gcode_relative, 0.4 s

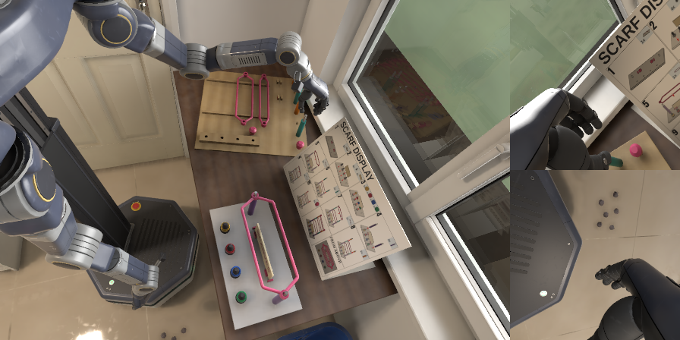R 66 -224 464, -81 12 -58, 50 -38 -78, 96, tips 15 -12 123, 21 106 124, 4 106 125, -13 107 122, -28 104 102. L 619 308 963, 1 -1 -100, -100 -5 -1, 31, tips 15 -24 124, 21 -69 125, 4 -70 125, -12 -70 122, -28 -73 109. Base. Camera 407 -376 1656, 6 52 -85, 99 8 12

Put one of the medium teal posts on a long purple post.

T2 G91 G1 X13.4 Y59.5 Z-48.9 A0.4 B0.6 C-2.3 S30.4
